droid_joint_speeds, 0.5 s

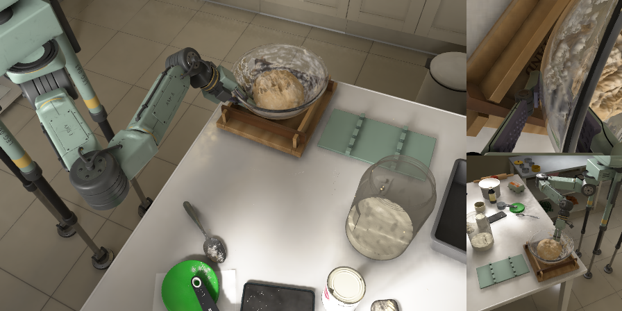R joints 27 93 -87 134 59 -69 152, 583 349 58, 39 51 -77, 46 62 64, 8. Torso joints 587. Base. Camera 1070 -302 912, -39 45 -81, 81 58 -6

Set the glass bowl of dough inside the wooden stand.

[-0.03, 0.01, 0.00, -0.05, 0.09, -0.01, -0.04, 1.00, 0.000, 0.000, 0.000, 0.000]
